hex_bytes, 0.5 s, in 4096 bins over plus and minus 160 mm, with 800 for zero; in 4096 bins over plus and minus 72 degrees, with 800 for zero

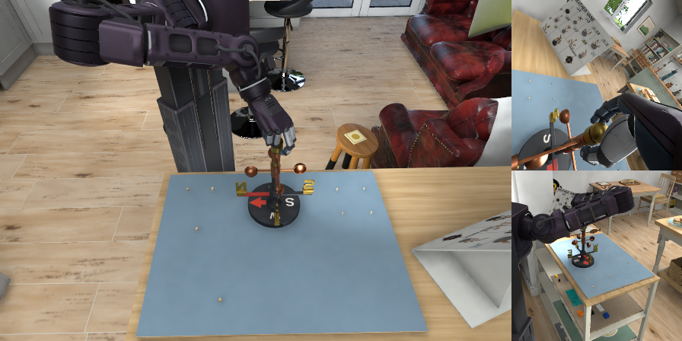R 41 483 511, -1 100 0, 69 1 -72, 33, tips 12 17 104, 20 62 105, 6 63 105, -8 34 52, -18 33 48. Base. Camera 721, -1 74 67, 100 1 0

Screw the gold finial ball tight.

7F87F77F78077F821396F8008008008008008008008008008007F98197FE7F880C800800800
